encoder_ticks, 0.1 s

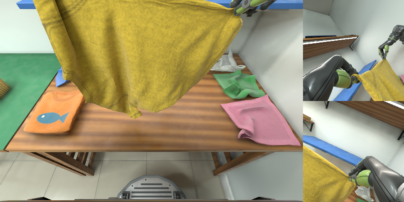R joints 116 61 -55 134 -101 87 -104, 374 -162 412, 48 31 -82, 86 0 51, 0, tips 15 43 125, 22 55 127, 2 48 124, -12 47 122, -28 49 109. L joints 82 65 -25 113 120 -54 -2, 376 170 482, 38 -69 -62, -29 54 -79, 0, tips 15 -39 125, 22 -52 126, 6 -48 124, -12 -47 122, -28 -87 110. Torso joints 305. Base. Head 0 52. Camera 96 0 488, 62 0 -78, 0 -100 0
3371,2747,1422,3569,904,3039,865,0,15,43,125,22,55,127,2,48,124,-12,47,122,-28,49,109,2981,2790,1759,3329,3416,1433,2020,0,15,-39,125,22,-52,126,6,-48,124,-12,-47,122,-28,-87,110,305,0,0,2048,2047,2634

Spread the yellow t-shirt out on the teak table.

3371,2748,1423,3568,905,3039,863,0,21,86,100,19,27,113,5,39,119,-12,48,122,-28,49,109,2981,2790,1760,3328,3417,1432,2018,0,21,-81,100,18,-25,112,6,-37,119,-12,-47,122,-28,-88,109,305,0,0,2048,2049,2634
